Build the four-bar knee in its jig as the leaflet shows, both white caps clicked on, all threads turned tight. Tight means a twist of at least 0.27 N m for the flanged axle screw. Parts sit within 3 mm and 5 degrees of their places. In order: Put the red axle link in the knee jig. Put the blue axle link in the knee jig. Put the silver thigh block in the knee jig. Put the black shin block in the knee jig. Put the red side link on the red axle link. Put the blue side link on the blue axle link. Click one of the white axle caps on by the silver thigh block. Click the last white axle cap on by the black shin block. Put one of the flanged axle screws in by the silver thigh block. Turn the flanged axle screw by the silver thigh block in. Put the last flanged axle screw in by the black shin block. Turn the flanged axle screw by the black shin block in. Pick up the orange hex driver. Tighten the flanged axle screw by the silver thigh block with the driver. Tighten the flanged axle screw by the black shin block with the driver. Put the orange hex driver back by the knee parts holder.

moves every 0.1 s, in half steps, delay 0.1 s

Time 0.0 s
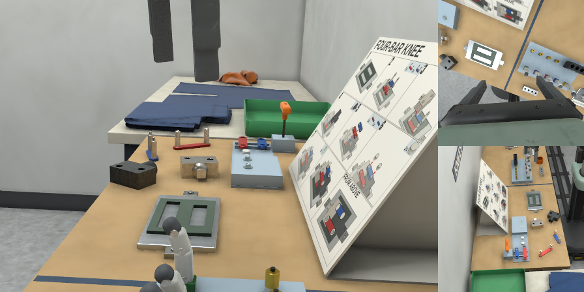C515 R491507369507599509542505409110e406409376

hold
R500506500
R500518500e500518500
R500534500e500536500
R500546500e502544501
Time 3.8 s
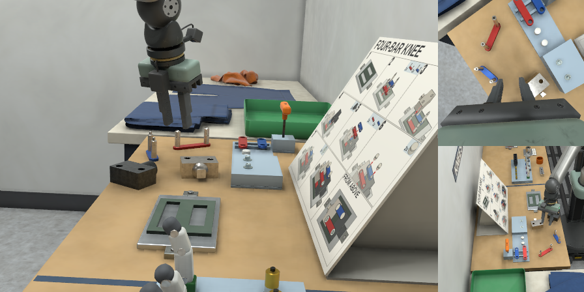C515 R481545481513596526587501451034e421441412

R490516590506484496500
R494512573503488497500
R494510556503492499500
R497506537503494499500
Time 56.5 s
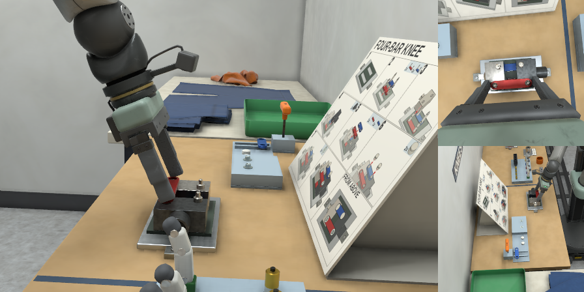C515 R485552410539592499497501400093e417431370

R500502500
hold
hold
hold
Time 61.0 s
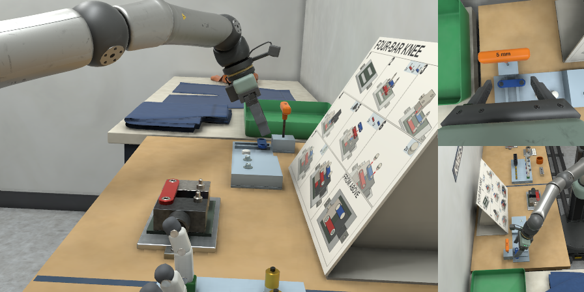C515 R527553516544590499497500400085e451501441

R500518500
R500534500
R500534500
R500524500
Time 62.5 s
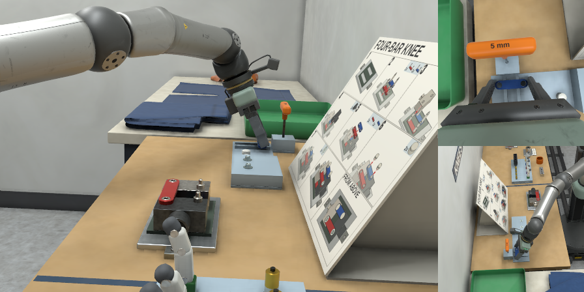C515 R527560516544590499497500400073e452503441

R495464485
R491458471
R485466448e529418428
R480484428e531412411
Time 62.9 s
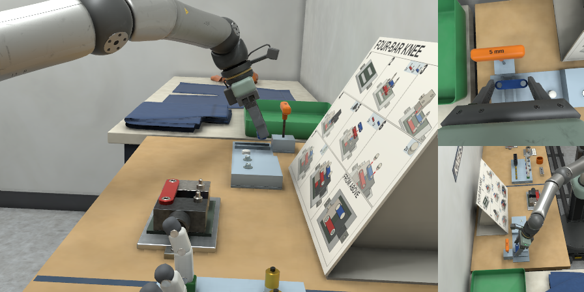C515 R526553513544590499497500400073e454494436

R475492412e521412408
R469494405e507414407
R467494398e497420409
R468494396e489426415
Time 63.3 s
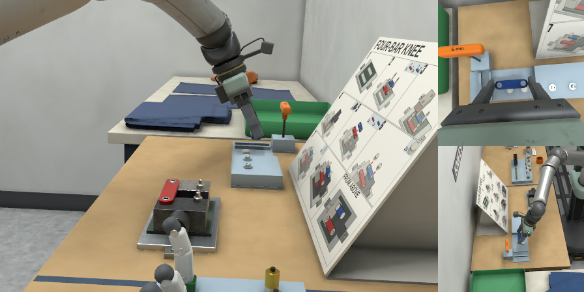C515 R521551494544590499497501400073e459474415

R468494396e481432418
R469494399e475436425
R469494399e469440427
R468494396e462444430
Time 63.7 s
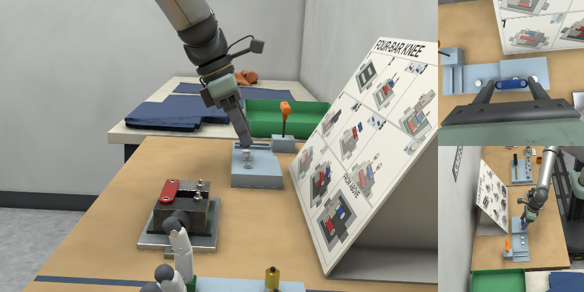C515 R514549471544590499497501400073e455458397

R470492397e456448435
R469492399e451450437
R469494399e447452442
R470494397e440454448
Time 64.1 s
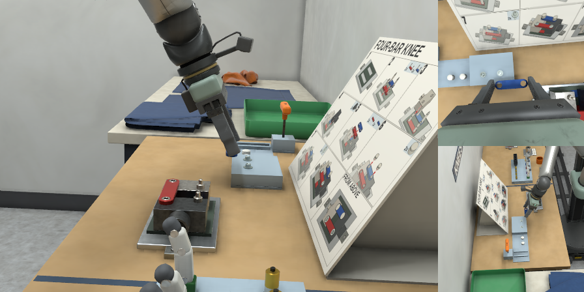C515 R507548448544590499497500400073e445446382

R472492398e434458452
R471492400e430462459
R471494406e431466468
R475494418e440474478
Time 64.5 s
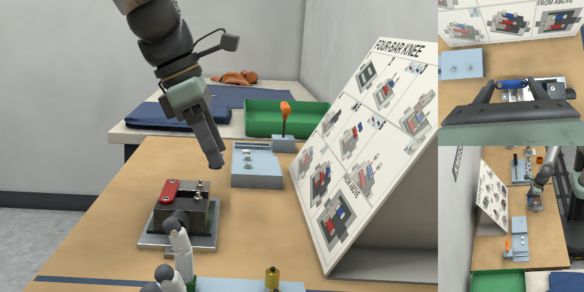C515 R501546426544590499497500400073e430437371

R482498438
R489506460
R494510476
R497512490
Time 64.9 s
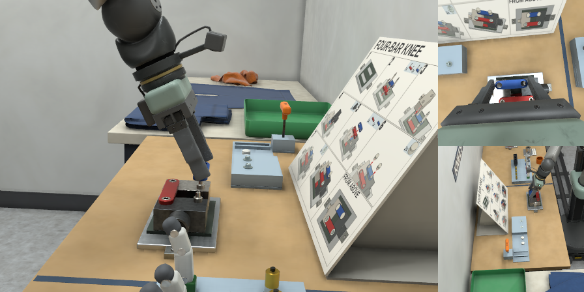C515 R496546411544590499497500400073e420432368

R499510497
R500506500
hold
hold
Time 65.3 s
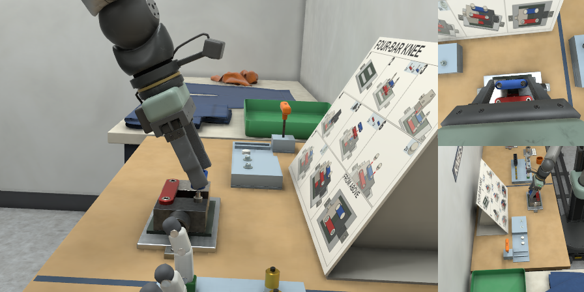C515 R496548410544590499497500400073e420433368

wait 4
R500508500
R500516500
R500518500
R499514502
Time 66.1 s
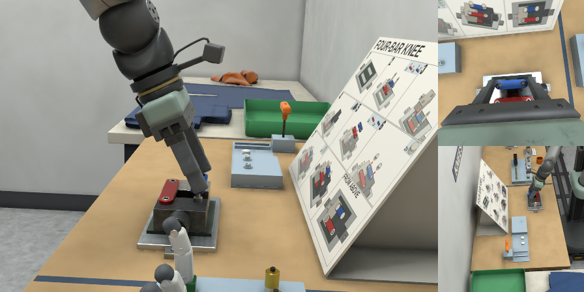C515 R496550410543590499497500400073e422433368

R500510500
R500506500
R500504500
hold
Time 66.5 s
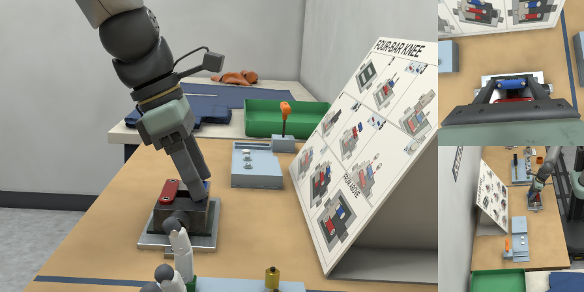C515 R496552410544590499497500400073e424434369

R500502500
hold
hold
hold
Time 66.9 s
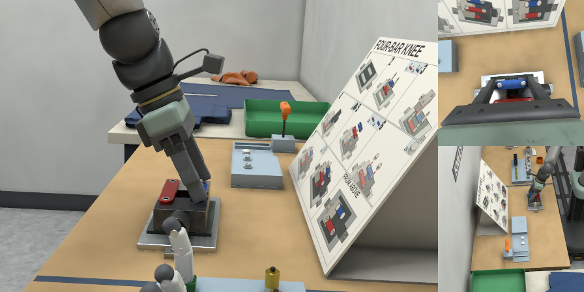C515 R496553410544590499497500400073e424434369

R500500500500500500510
R500500500500500500509
hold
hold
R500496500
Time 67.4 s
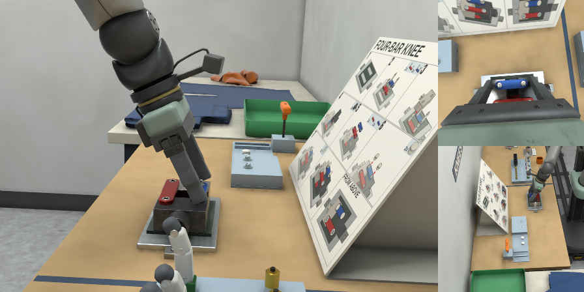C515 R496553410544590499497500400083e424434369

R500488500
R502476507
R506464519
R511470545499498502500
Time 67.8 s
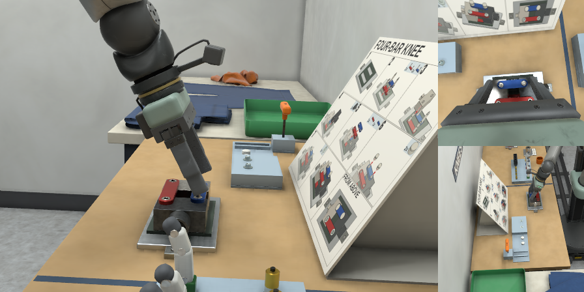C515 R496549411544590499497500400082e422433369

R519490575e548520507
R525504594500498504500
R527508600500498504500
R525510599501498503460
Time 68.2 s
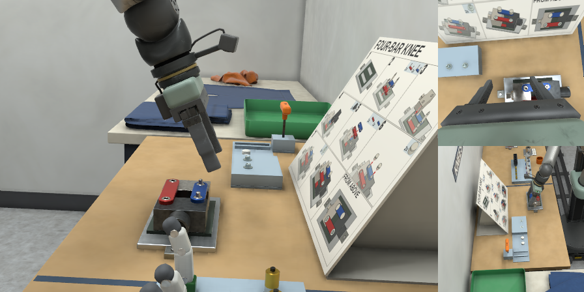C515 R500546425542591499498500400082e431437371

R525510599501498503460
R525508599500498504462e564548547
R525508599e560552550
R526510597501498503500
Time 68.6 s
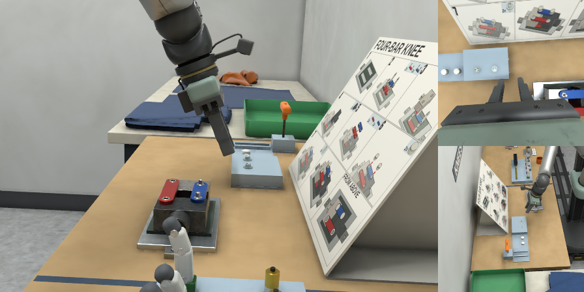C515 R506549450538592500499500400030e445447380

R525508599501496503500
R527508600499496502500
R525508599499498502500
R522508589501498503500
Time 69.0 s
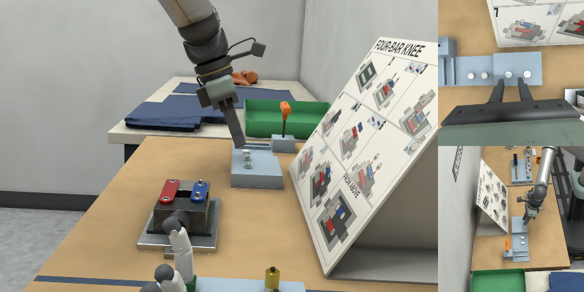C515 R512550473536593500502499400030e456459394

R520508572501498503500e521552553
R515508552e515542540
R509512533
R504514518
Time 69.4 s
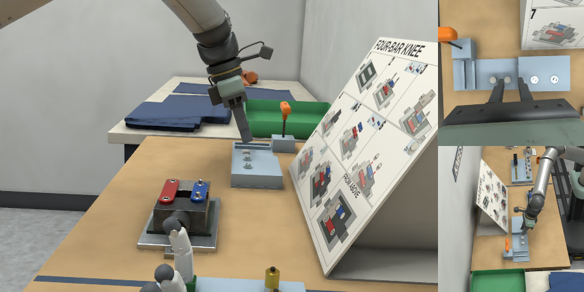C515 R516553487534594501502500400030e460470407

R504512508
R501508503
R500504500
R500502500
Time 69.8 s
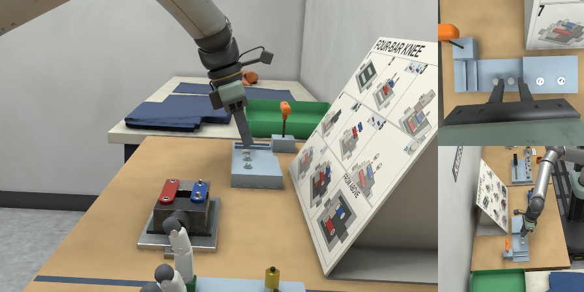C515 R516555489535594501502500400030e461473410

hold
hold
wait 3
R500518500
R499534502
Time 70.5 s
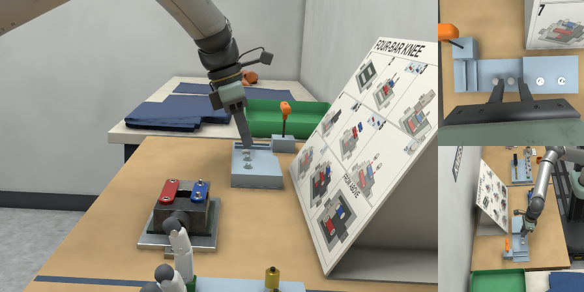C515 R516555489535594501502500400030e461473410

R499534502
R500524500
R500514500
hold
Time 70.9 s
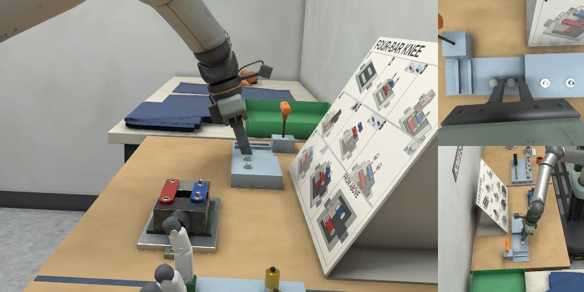C515 R516562489535594501502500400030e462475411

hold
R500498500499500502471
hold
hold
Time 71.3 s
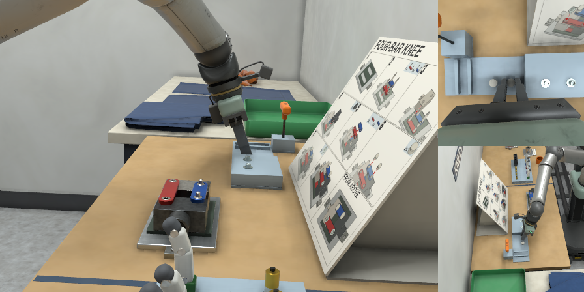C515 R516562489534594501502500400017e462476411

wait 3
R500490500
R499476497
R496460492
R494452481
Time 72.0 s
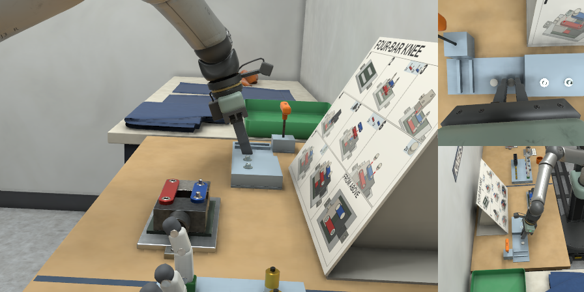C515 R516559489534594501502500400017e461474410

R487456448e490452447
R477468419e485440424
R471480404e477438419
R470490402
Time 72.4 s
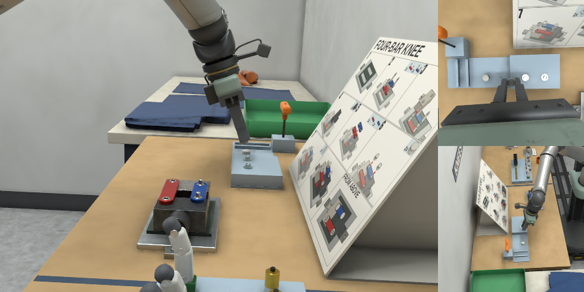C515 R513550478534594501502500400017e459464400

R471494400
R471494400
R470494402e457452433
R469492399e452456433
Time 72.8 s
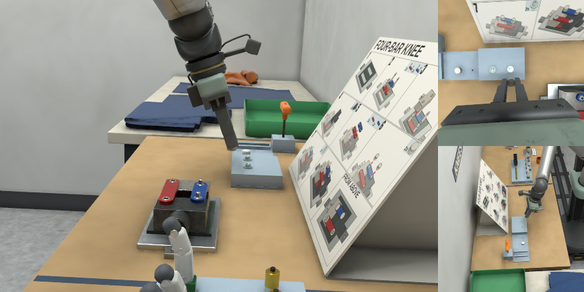C515 R507548459534594501503500400017e450451384

R471492400
R472494402
R473494411
R477494423
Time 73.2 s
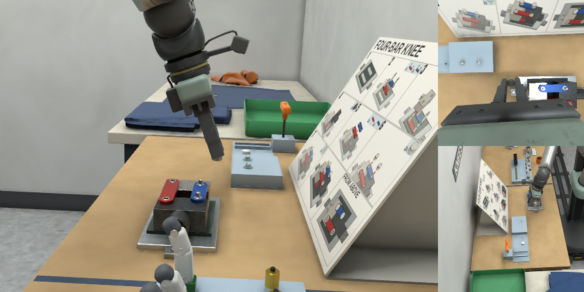C515 R500547434534594501502500400017e438441371

R483496442
R489498460
R493498474e486494486
R495498483
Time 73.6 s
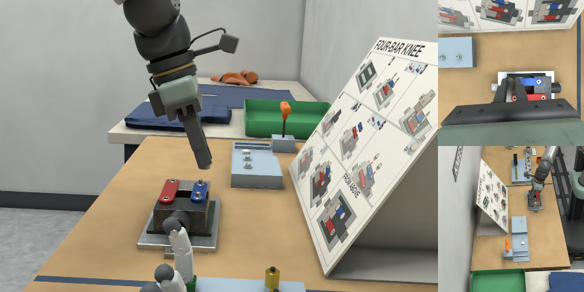C515 R496546421534594501502500400017e428436365

R498500489
R498500495
R500500496
R500500496
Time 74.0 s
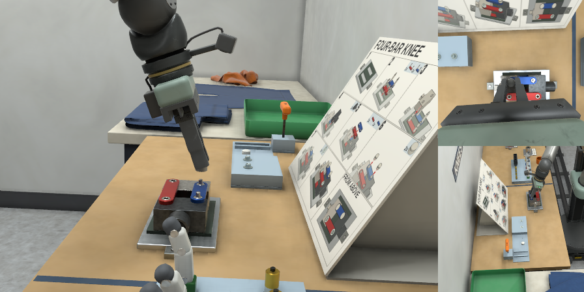C515 R495546417534594501502500400017e427435364

R499500497
hold
hold
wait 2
R500508500
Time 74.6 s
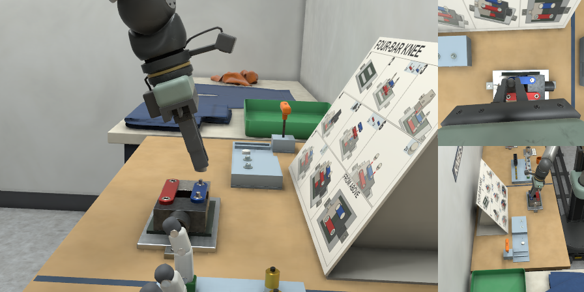C515 R495546417534594501502500400017e426435364

R500516500
R500518500
R500514500
R502510501
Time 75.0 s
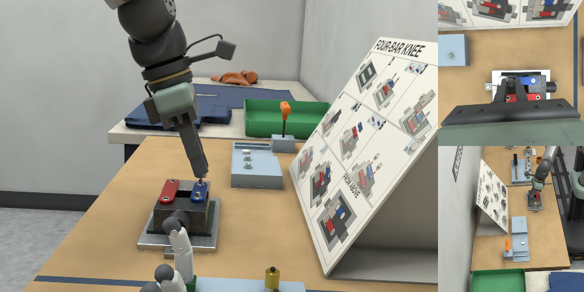C515 R495548417534594501502500400017e428436364

R502508501
R500508500
hold
hold
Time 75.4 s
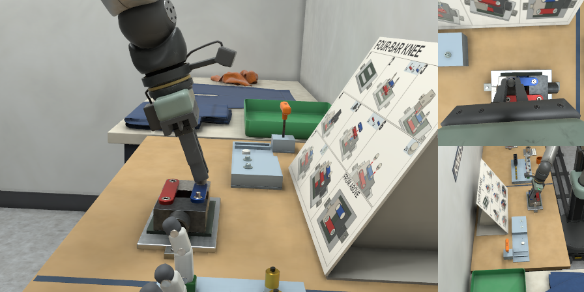C515 R495550417534594501502500400017e429437364

R500508500
R500514500
R500520500
R500524500
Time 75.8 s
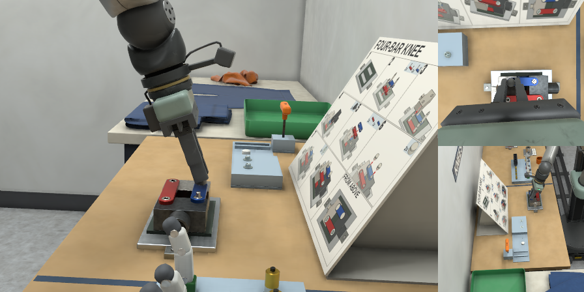C515 R495550417535594500503500400017e429437365

R500514500
R500504500
R500500500
R500494500
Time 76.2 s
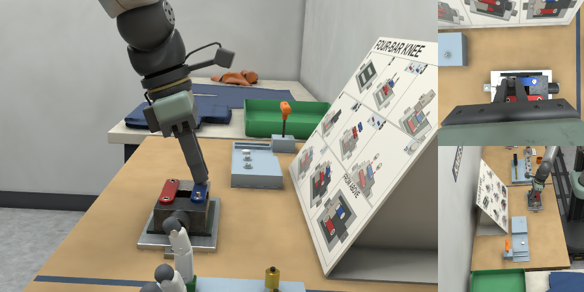C515 R495551417534594500502500400017e429437365

hold
R499492502
hold
hold
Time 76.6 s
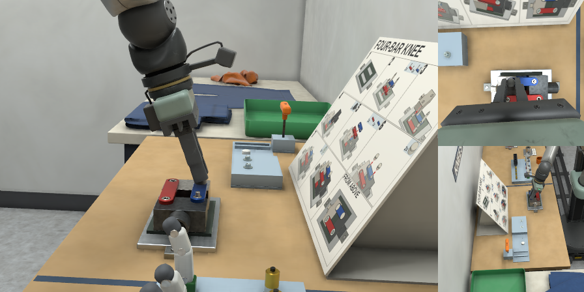C515 R495550417534594501502500400017e429437365

R502496501
hold
hold
R502500501
R502502501501500498512
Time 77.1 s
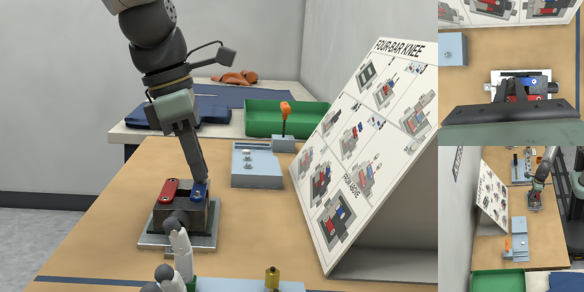C515 R495550417533594500502500400017e429437365

R499502502
hold
hold
R501500498
R501494498
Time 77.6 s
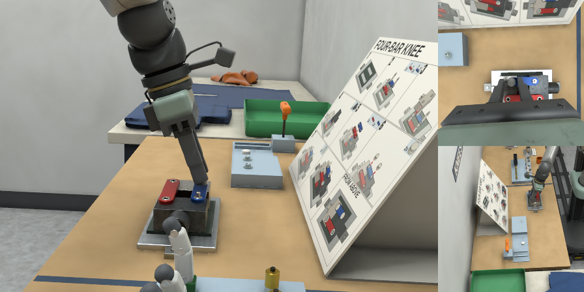C515 R495550417534594501502500400029e429437365

R501484503
R503470514500498500500
R508466531500496500500
R515482559500492500500e533516508
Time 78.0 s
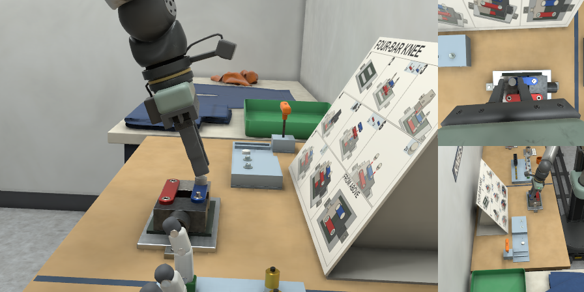C515 R496547418534594501503500400029e427436365

R524504586499488502500
R528514598500486500500
R525514601500486500500
R523514598500486500500
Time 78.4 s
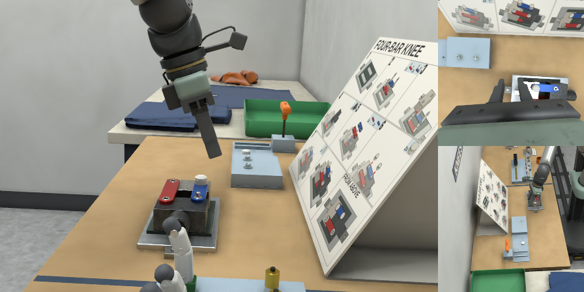C515 R500546435534594504511500401029e438441369

R525516599501486498500e559548549
R525514599501486498500e554550550
R528514598500486500500e549552557
R527514600500486500500e544552561
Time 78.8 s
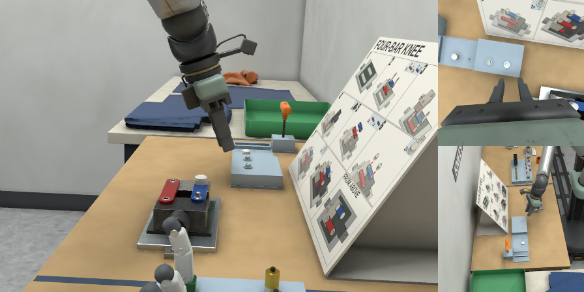C515 R506549457533594507522500402029e452452381

R525514599503486499500e537554563
R524514596503488499500e530556564
R525514594501488498500e524558567
R523512583501488498500e518552560
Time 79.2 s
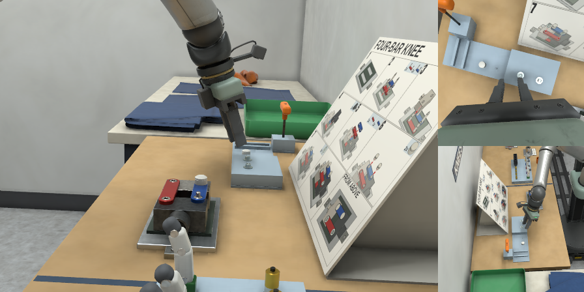C515 R511552479532594511531500405029e460465395

R518510566501490498500e512544549
R512506547501494498500
R506504534500496500500
R507502522502496501500
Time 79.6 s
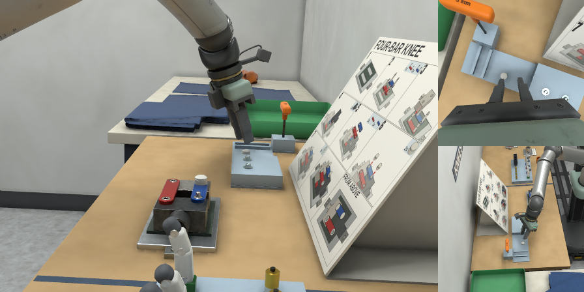C515 R515554495532594513538499408029e463475407

R505502515
R503500510
R500500506
R500500504
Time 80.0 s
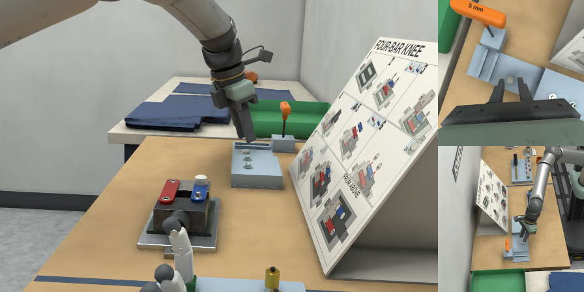C515 R516555498531594514540500408029e464478410

R500500504500498500500
hold
R502500501
hold
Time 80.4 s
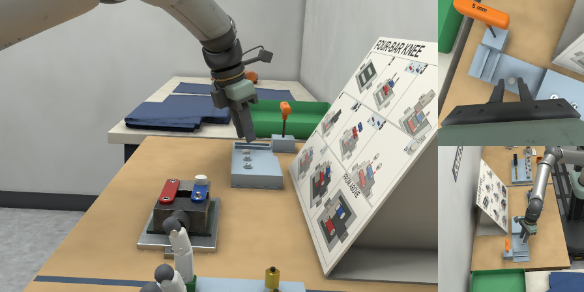C515 R516555499531594514541500409029e464478410

hold
hold
R500518500
R502534501
